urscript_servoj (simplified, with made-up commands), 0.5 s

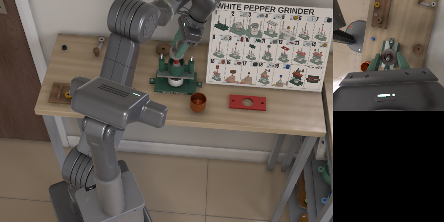R joints 53 44 60 19 92 50, 396 -421 183, 10 40 -91, 97 -25 0, 48. Torso joints 467. Base. Camera -630 86 1372, 54 -25 -80, -41 -91 1
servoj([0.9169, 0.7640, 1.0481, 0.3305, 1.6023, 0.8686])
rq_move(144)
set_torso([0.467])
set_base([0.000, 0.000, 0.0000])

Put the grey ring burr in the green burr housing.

servoj([0.9175, 0.8172, 1.1041, 0.3297, 1.4966, 0.8329])
rq_move(166)
